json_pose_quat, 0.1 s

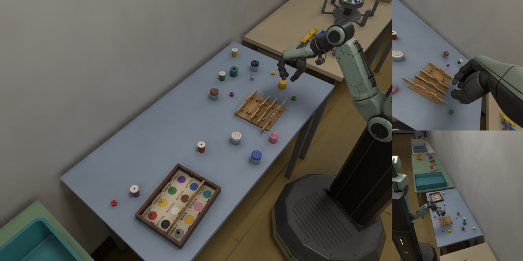R 200 -360 202, 0 0 -100, 47 -88 0, 12, tips 19 41 148, 31 72 150, 8 72 150, -13 48 79. Base. Camera 916 355 1025, -25 -59 -77, -90 43 -4
{"arm": {"position": [0.200, -0.360, 0.202], "rotation": [0.000, -0.970, -0.242, 0.002], "gripper": 0.012, "thumb": [0.019, 0.041, 0.148], "index": [0.031, 0.072, 0.150], "middle": [0.008, 0.072, 0.150], "ring": [-0.013, 0.048, 0.079]}, "base": [0.000, 0.000, 0.000]}

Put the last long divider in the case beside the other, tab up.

{"arm": {"position": [0.200, -0.360, 0.177], "rotation": [0.001, -0.970, -0.242, 0.002], "index": [0.031, 0.071, 0.150], "middle": [0.008, 0.072, 0.149]}, "base": [0.000, 0.000, 0.001]}
